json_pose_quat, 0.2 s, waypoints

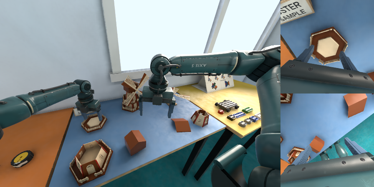R 375 -214 170, -1 0 -100, -50 -87 1, 110. L 598 68 46, 0 0 -100, -49 -87 1, 84. Base. Camera 113 -35 449, 80 -33 -50, -38 -92 0
{"right": {"position": [0.375, -0.214, 0.170], "rotation": [0.002, 0.966, -0.258, -0.004], "gripper": 0.110}, "left": {"position": [0.598, 0.068, 0.046], "rotation": [0.003, 0.967, -0.254, -0.001], "gripper": 0.084}, "base": [0.000, 0.000, 0.000]}

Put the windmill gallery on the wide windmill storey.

{"left": {"position": [0.598, 0.068, 0.028], "rotation": [0.003, 0.967, -0.255, -0.001]}}
